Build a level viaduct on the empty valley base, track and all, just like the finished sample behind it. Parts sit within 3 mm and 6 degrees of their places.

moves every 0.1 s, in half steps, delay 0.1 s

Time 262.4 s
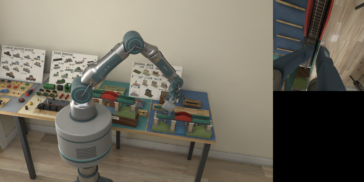C531 R569741567498600495482494402015e500613558

R492506555501572496500
R493516558500578496500
R491520557502580496500
R491518557502578496500
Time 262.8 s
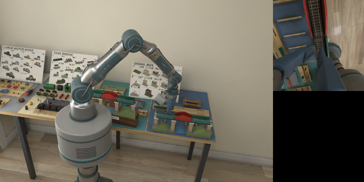C531 R568741578499600495438495422015e499614564

R492518557503578497500
R493518558502580497500
R493518557502580496500
R491520556501578496500
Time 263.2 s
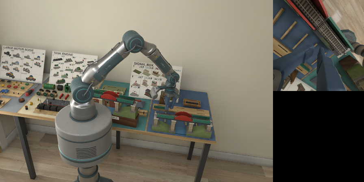C531 R567746591499600496405498470015e500617570

R491518557503578496500
R492518558502580496500
R491518556504580497500
R492518557503580497500
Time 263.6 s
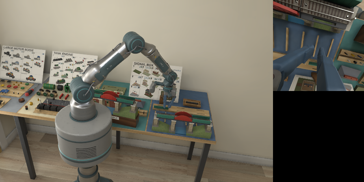C531 R565750603500600497404501528015e501621577

R493518556503578497500
R492518558503578498500
R492518558503580497500
R495518556501580498500
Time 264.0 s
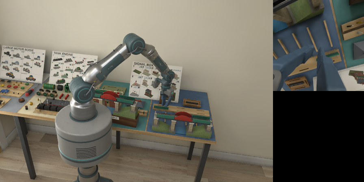C531 R564755616500600498435502576015e501626584

R491518556503578499500
R492520555503576497500
R493524548502568499500
R493528539502556498500
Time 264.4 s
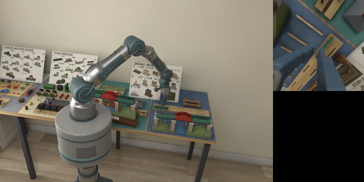C531 R563759628500600499488501599015e502632591

R496524520502532498500
R496516504
R500508498502500500500
R500504498
